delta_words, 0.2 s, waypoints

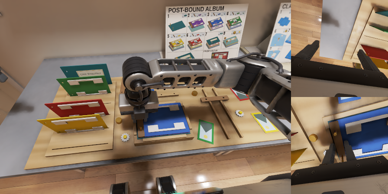R -20 397 215, 0 100 1, 99 0 11, 27. L -480 249 262, 0 100 0, 99 0 11, 110. Base. Head -7 52. Camera 464, 0 79 62, 100 0 0

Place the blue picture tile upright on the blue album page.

R up 22 tipaway 0 B500500500
